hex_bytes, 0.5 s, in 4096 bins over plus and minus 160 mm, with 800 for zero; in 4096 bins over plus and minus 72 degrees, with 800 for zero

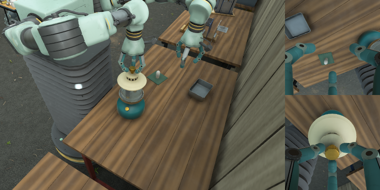R -6 505 624, 0 100 0, -12 0 -99, 34, tips 0 -25 146, 21 12 147, -22 13 146. L 234 488 682, 0 100 0, -46 0 -89, 73, tips 0 44 146, 39 -22 146, -39 -22 147. Base. Camera 790, 5 73 68, 100 -7 0

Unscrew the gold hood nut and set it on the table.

7FD80B8017FD7FFE0DC378008008008008008008008008008008008008008008007C0800800800800800800800800800800800800
